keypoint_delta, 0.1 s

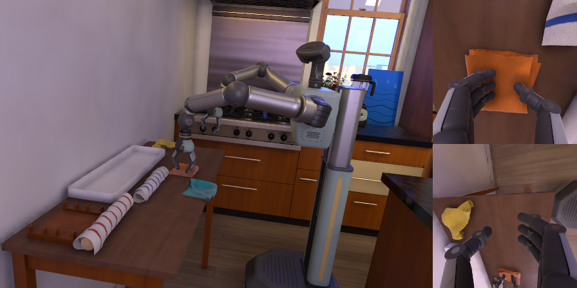R -9 414 1828, -25 97 -1, 96 25 -15, 46, tips 0 -33 145, 23 31 147, 0 31 147, -23 31 147. L -117 523 1423, 0 100 0, -99 0 15, 31, tips 0 25 144, 23 -24 146, 0 -24 146, -23 -24 146. Base. Camera 545, 2 27 96, 100 -8 0

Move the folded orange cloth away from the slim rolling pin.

R500500500496499500504501499t500500500i500500500m500500500r500500500 L500504500495500500504500499t500501501i500500500m500500500r500500500 B500500500
